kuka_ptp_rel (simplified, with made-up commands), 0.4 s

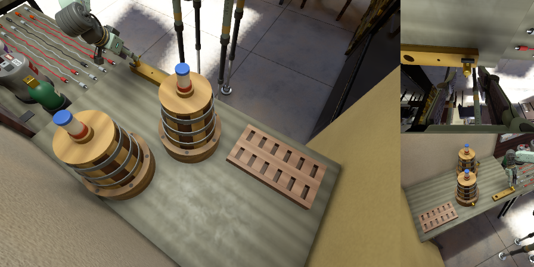R joints 72 106 -90 110 -54 106 45, 552 -114 104, -50 5 -87, -11 -99 0, 44. Torso joints 608. Base. Camera 1010 405 652, -41 -19 -89, -41 91 -1

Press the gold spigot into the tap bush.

PTP_REL {A1 1.49, A2 -0.89, A3 -1.05, A4 2.00, A5 -0.58, A6 -1.98, A7 2.00}
